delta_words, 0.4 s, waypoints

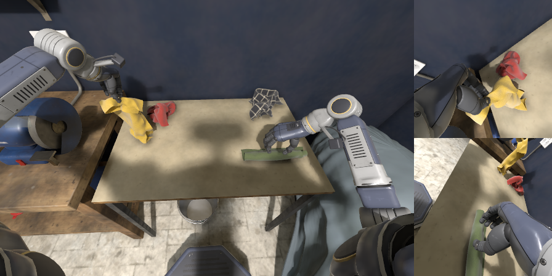R 263 503 359, 0 100 -1, -98 0 20, 40, tips 15 19 125, 21 74 125, 4 74 125, -12 75 122, -28 77 109. L -315 364 501, 0 100 0, 6 0 -100, 0, tips 14 -30 124, 18 -45 123, 3 -46 125, -13 -47 121, -27 -49 109. Base. Head -3 50. Camera 1403, 0 77 64, 100 0 0

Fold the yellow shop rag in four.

R right 0 close 1t500500500i500500500r500499500l500500500 L right 2 down 38 near 32 tipnear 1 close 1t503481494i502508496m501505498r500500500l500500500 B500500500
